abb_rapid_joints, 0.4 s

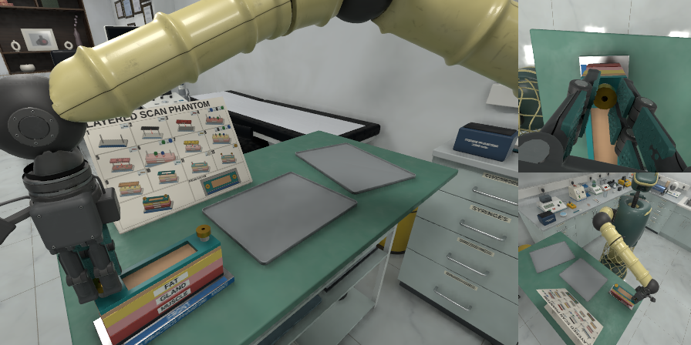R joints 117 -7 60 74 -53 -69 9, 748 276 132, 1 0 -100, 84 -54 0, 22. Torso joints 627. Camera 404 385 431, 48 -75 -44, -85 -53 -2
MoveAbsJ [117.1,-6.7,59.5,74.1,-52.6,-69.1,8.9], vmax, fine, tool0;
g_MoveTo 22.0;
Set_torso [626.7];

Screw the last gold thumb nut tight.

MoveAbsJ [122.4,-10.3,51.4,74.1,-42.1,-64.2,55.8], vmax, fine, tool0;
g_MoveTo 12.8;
